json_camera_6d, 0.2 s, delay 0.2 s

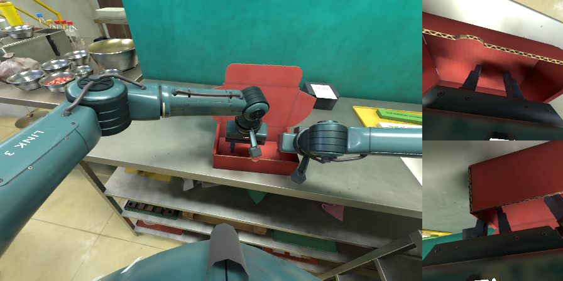R 241 20 549, 8 10 99, -99 -9 9, 20. L 100 31 578, 3 55 83, -99 -9 9, 49. Base. Head 4 44. Camera 437, 0 -72 -69
{"right": {"position": [0.241, 0.020, 0.549], "rotation": [-0.103, 0.990, -0.094, -0.992, -0.094, 0.087], "gripper": 0.020}, "left": {"position": [0.100, 0.031, 0.578], "rotation": [-0.127, 0.828, -0.547, -0.992, -0.091, 0.092], "gripper": 0.049}, "base": [0.000, 0.000, 0.000], "head": [0.063, 0.763]}

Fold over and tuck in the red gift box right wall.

{"right": {"position": [0.247, 0.023, 0.551], "rotation": [-0.100, 0.990, -0.103, -0.991, -0.090, 0.100], "gripper": 0.008}, "left": {"position": [0.101, 0.040, 0.587], "rotation": [-0.128, 0.824, -0.551, -0.991, -0.094, 0.090], "gripper": 0.050}, "base": [0.000, 0.000, 0.000], "head": [0.063, 0.763]}
